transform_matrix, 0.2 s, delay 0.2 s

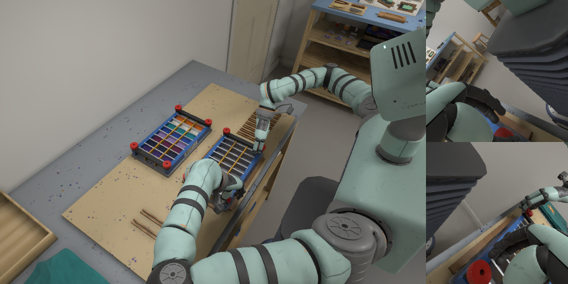R 369 -113 75, 0 -1 -100, -18 98 -1, 32, tips 9 16 104, 20 60 105, 5 61 105. L 347 123 74, 0 0 -100, 42 91 0, 31, tips 18 -17 104, 20 -61 105, 6 -60 105. Base. Camera 196 530 784, 33 -59 -73, -84 -54 5
right matrix: -0.983 -0.183 0.003 0.369 -0.183 0.983 -0.008 -0.113 -0.001 -0.009 -1.000 0.075; gripper: 0.032; thumb: 0.009 0.016 0.104; index: 0.020 0.060 0.105; middle: 0.005 0.061 0.105
left matrix: -0.909 0.417 -0.002 0.347 0.417 0.909 -0.003 0.123 0.001 -0.003 -1.000 0.074; gripper: 0.031; thumb: 0.018 -0.017 0.104; index: 0.020 -0.061 0.105; middle: 0.006 -0.060 0.105
base: 0.000 0.000 0.000

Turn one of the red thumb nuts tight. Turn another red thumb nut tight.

right matrix: -0.960 -0.278 0.003 0.362 -0.278 0.960 -0.007 -0.127 -0.001 -0.007 -1.000 0.075; gripper: 0.031; thumb: 0.016 0.018 0.104; index: 0.020 0.061 0.105
left matrix: -0.936 0.353 0.005 0.360 0.353 0.936 0.001 0.130 -0.005 0.003 -1.000 0.075; gripper: 0.032; thumb: 0.009 -0.017 0.104; middle: 0.005 -0.061 0.106
